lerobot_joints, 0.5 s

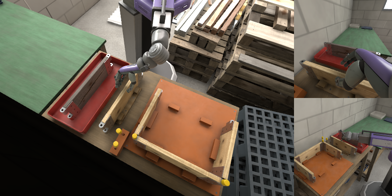R joints 47 85 74 -49 -73 132, 377 -563 151, 23 -53 -81, -92 -39 0, 43, tips 15 18 122, 21 76 123, 4 77 123, -13 77 120, -27 79 107. Torso joints 669. Base. Camera 716 -732 745, -33 33 -88, 65 76 3
{"j1.pos": 46.6, "j2.pos": 84.7, "j3.pos": 73.9, "j4.pos": -49.3, "j5.pos": -73.4, "j6.pos": 132.5, "grip.pos": 47, "thumb_x.pos": 14.8, "thumb_y.pos": 18.4, "thumb_z.pos": 121.7, "index_x.pos": 21.2, "index_y.pos": 76.4, "index_z.pos": 122.9, "middle_x.pos": 3.8, "middle_y.pos": 76.9, "middle_z.pos": 122.6, "ring_x.pos": -12.5, "ring_y.pos": 77.1, "ring_z.pos": 119.8, "little_x.pos": -27.0, "little_y.pos": 78.8, "little_z.pos": 107.0, "t1.pos": 669.1, "forward.pos": 0.0, "left.pos": 0.0, "turn_left.pos": 0.0}

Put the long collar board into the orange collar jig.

{"j1.pos": 46.7, "j2.pos": 82.9, "j3.pos": 75.9, "j4.pos": -49.5, "j5.pos": -72.1, "j6.pos": 133.7, "grip.pos": 47, "thumb_x.pos": 14.9, "thumb_y.pos": 18.4, "thumb_z.pos": 121.8, "index_x.pos": 21.2, "index_y.pos": 76.5, "index_z.pos": 122.9, "middle_x.pos": 3.9, "middle_y.pos": 77.0, "middle_z.pos": 122.6, "ring_x.pos": -12.5, "ring_y.pos": 77.2, "ring_z.pos": 119.7, "little_x.pos": -27.0, "little_y.pos": 78.9, "little_z.pos": 107.0, "t1.pos": 669.1, "forward.pos": 0.1, "left.pos": 0.0, "turn_left.pos": 0.0}
